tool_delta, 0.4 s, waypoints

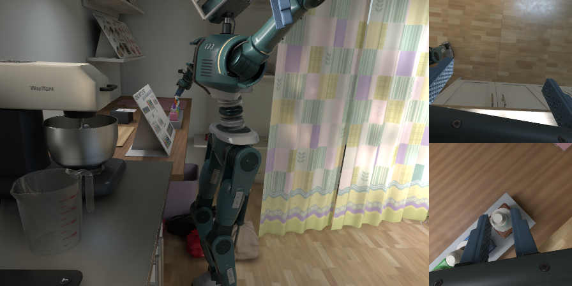R -230 316 2080, -48 84 26, 48 0 88, 25. L 148 -62 728, 32 95 -3, -8 0 -100, 110. Base. Camera 1321, 1 30 96, 100 -5 0

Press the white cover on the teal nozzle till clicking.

R508499488500496500500 L500501500 B500500500
